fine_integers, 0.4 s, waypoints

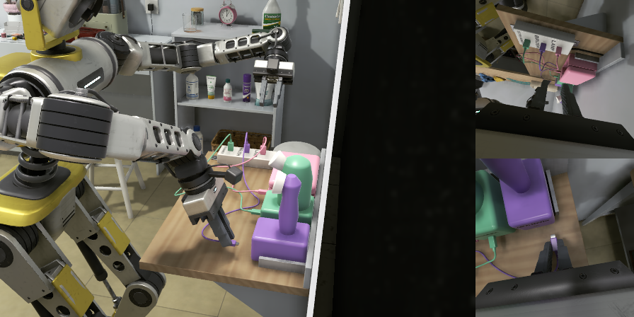R 440 -148 864, 43 -2 -90, -4 -100 0, 12. L 460 326 984, -2 -77 -64, 100 -4 1, 27. Base. Camera 590 -914 1438, -15 88 -45, 98 18 2
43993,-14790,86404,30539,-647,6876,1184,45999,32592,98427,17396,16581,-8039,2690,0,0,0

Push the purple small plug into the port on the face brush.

44732,-14910,85937,30573,-480,6924,0,45999,32616,98417,17395,16582,-8043,2690,6,0,0
